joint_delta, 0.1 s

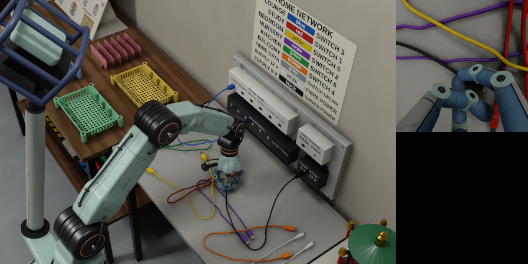R joints -7 30 88 -12 60 -38, 497 18 14, -14 -18 -97, 61 76 -23, 12, tips 0 28 102, 8 -2 141, -6 -3 142. Torso joints 114. Base. Camera -269 -919 1465, 40 59 -70, 83 -56 1

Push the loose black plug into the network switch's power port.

R500500500500500500502t500500500i483498489m511501495 B500500500
